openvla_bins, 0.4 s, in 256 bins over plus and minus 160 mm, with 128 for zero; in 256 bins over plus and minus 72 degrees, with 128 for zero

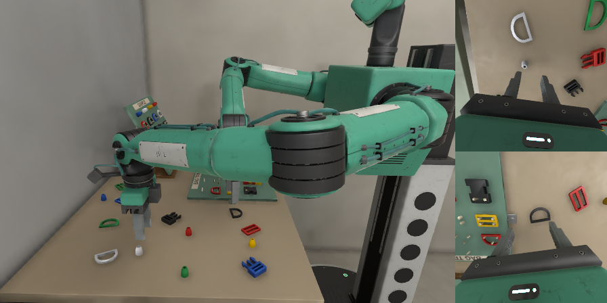R 13 127 838, -1 94 33, 20 33 -92, 71. L -201 184 657, -2 94 33, 1 -33 94, 39. Base. Camera 453, 2 -94 -33

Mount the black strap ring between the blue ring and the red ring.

132 145 121 128 128 128 164 121 144 123 128 128 128 91 128 128 128
